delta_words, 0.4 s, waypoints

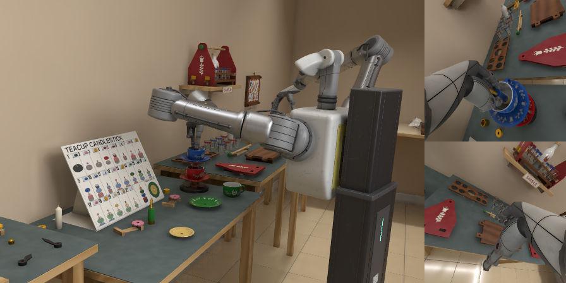R 365 239 2114, 0 100 0, -76 0 65, 104, tips 9 -10 133, 25 112 135, 7 113 135, -11 113 131. L -53 370 1854, 0 100 -1, 19 -1 -98, 15, tips 16 -33 134, 27 -65 135, 6 -65 136, -11 -47 60. Base. Camera 570, 1 19 98, 100 -5 0

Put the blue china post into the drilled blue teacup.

R right 0 tipaway 0 L down 4 away 1 cw 46 tipright 1 close 15t504467487i496516494m500515493r500500500 B500500500
